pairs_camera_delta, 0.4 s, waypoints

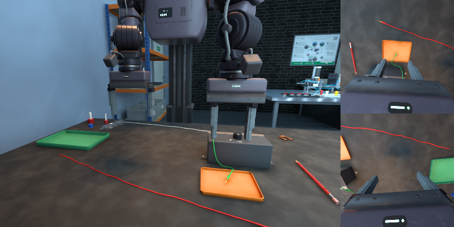R -117 -6 515, 0 97 23, -98 -5 20, 110. L 134 45 372, 1 97 23, -98 -4 20, 60. Base. Camera 259, 0 -97 -23

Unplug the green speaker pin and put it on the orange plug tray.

done
